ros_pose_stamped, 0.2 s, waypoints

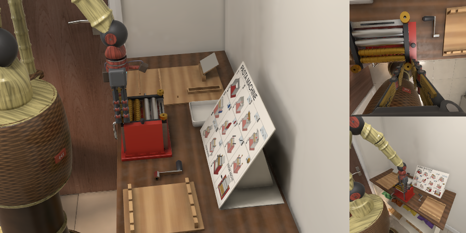R 408 94 159, 0 -2 -100, 47 -88 2, 22. Base. Camera 1177 -1131 1026, -37 77 -52, 91 40 -5
pose: {position: {x: 0.4076, y: 0.0938, z: 0.1586}, orientation: {x: 0.971, y: 0.240, z: -0.002, w: 0.009}}
gripper: {position: 0.0221}
base: {forward: 0.0000, left: 0.0000, turn_left: 0.000}

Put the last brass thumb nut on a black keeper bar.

pose: {position: {x: 0.4074, y: 0.0937, z: 0.1586}, orientation: {x: 0.970, y: 0.243, z: 0.003, w: 0.010}}
gripper: {position: 0.0323}
base: {forward: 0.0001, left: 0.0008, turn_left: 0.000}
